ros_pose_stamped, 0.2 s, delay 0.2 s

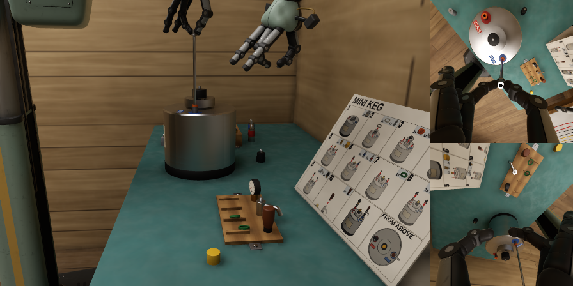R 534 -301 340, -8 20 -98, -94 -33 1, 23, tips 0 -21 129, 23 102 129, 0 19 131, -23 103 129. L 397 -86 432, -2 2 -100, 64 -77 -3, 6, tips 0 12 144, 23 -87 141, 0 -12 146, -23 -81 144. Base. Camera 177 -1038 388, 27 92 -28, 96 -28 0
right_pose: {position: {x: 0.5339, y: -0.3011, z: 0.3401}, orientation: {x: -0.812, y: 0.574, z: 0.092, w: 0.061}}
right_gripper: {position: 0.0227}
right_thumb: {thumb_x: 0.0000, thumb_y: -0.0211, thumb_z: 0.1293}
right_index: {index_x: 0.0230, index_y: 0.1023, index_z: 0.1295}
right_middle: {middle_x: 0.0000, middle_y: 0.0193, middle_z: 0.1311}
right_ring: {ring_x: -0.0230, ring_y: 0.1027, ring_z: 0.1292}
left_pose: {position: {x: 0.3967, y: -0.0860, z: 0.4324}, orientation: {x: -0.940, y: -0.341, z: 0.004, w: 0.014}}
left_gripper: {position: 0.0062}
left_thumb: {thumb_x: 0.0000, thumb_y: 0.0118, thumb_z: 0.1444}
left_index: {index_x: 0.0230, index_y: -0.0867, index_z: 0.1415}
left_middle: {middle_x: 0.0000, middle_y: -0.0121, middle_z: 0.1456}
left_ring: {ring_x: -0.0230, ring_y: -0.0808, ring_z: 0.1443}
base: {forward: 0.0000, left: 0.0000, turn_left: 0.000}

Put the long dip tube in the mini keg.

right_pose: {position: {x: 0.5339, y: -0.3010, z: 0.3402}, orientation: {x: -0.812, y: 0.574, z: 0.092, w: 0.061}}
right_thumb: {thumb_x: 0.0000, thumb_y: -0.0213, thumb_z: 0.1294}
right_index: {index_x: 0.0230, index_y: 0.1026, index_z: 0.1296}
right_middle: {middle_x: 0.0000, middle_y: 0.0197, middle_z: 0.1310}
right_ring: {ring_x: -0.0230, ring_y: 0.1021, ring_z: 0.1301}
left_pose: {position: {x: 0.3955, y: -0.0871, z: 0.4262}, orientation: {x: -0.940, y: -0.341, z: 0.004, w: 0.014}}
left_gripper: {position: 0.0000}
left_thumb: {thumb_x: 0.0000, thumb_y: -0.0017, thumb_z: 0.1385}
left_index: {index_x: 0.0230, index_y: -0.0866, index_z: 0.1415}
left_middle: {middle_x: 0.0000, middle_y: 0.0085, middle_z: 0.1356}
left_ring: {ring_x: -0.0230, ring_y: -0.0804, ring_z: 0.1444}
base: {forward: 0.0001, left: 0.0000, turn_left: 0.000}
